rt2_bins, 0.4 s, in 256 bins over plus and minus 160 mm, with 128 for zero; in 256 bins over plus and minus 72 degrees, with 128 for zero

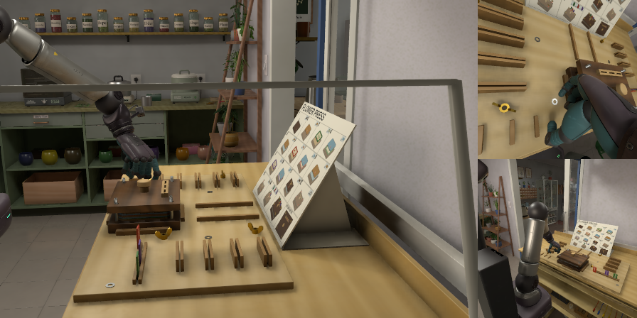R 484 173 56, -13 10 -99, 81 -56 -16, 34, tips 16 14 111, 15 83 117, 6 44 74, -10 40 66, -21 39 60. Base. Camera 615 -1172 427, 10 97 -23, 99 -11 -1

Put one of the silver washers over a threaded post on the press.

0 135 120 119 123 120 172 210 128 134 128 129 117 127 128 128 128 128 128 128 128 128 128 128 128 128
